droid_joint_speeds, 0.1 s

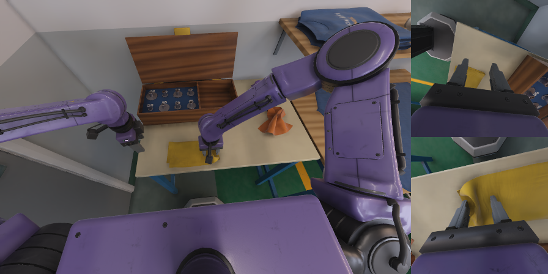R joints 123 11 43 118 -58 -52 99, 372 -56 15, 0 -3 -100, 0 100 -3, 48. L joints 138 58 40 130 -51 -84 3, 390 225 125, 0 0 -100, 99 17 0, 50. Torso joints 699. Base. Head -6 60. Camera 116 -7 608, 50 -5 -87, -10 -100 0

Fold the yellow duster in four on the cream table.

[0.04, 0.13, -0.08, 0.09, -0.11, 0.09, -0.05, 0.35, 0.00, -0.01, 0.00, 0.00, 0.00, 0.00, 0.01, 0.47, 0.000, 0.000, 0.000, 0.00, 0.00, 0.00]
